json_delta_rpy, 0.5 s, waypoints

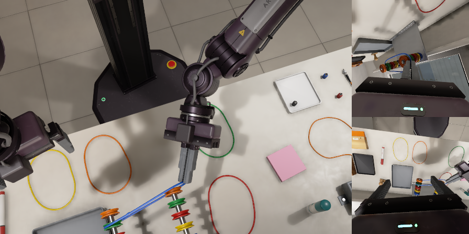R 447 -348 362, 0 0 -100, 0 100 0, 110. L 561 -124 180, 71 -59 -38, 71 59 38, 2. Camera 679 -207 915, -31 17 -93, 50 87 -1

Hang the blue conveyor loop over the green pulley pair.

{"right": {"position": {"x": 0.1, "y": 0.2, "z": 0.0}, "rotation": {"roll": -0.1, "pitch": 0.0, "yaw": 0.0}}, "left": {"position": {"x": 32.9, "y": 1.0, "z": 0.2}, "rotation": {"roll": 0.3, "pitch": -0.5, "yaw": -9.7}, "grip": 0.00}}
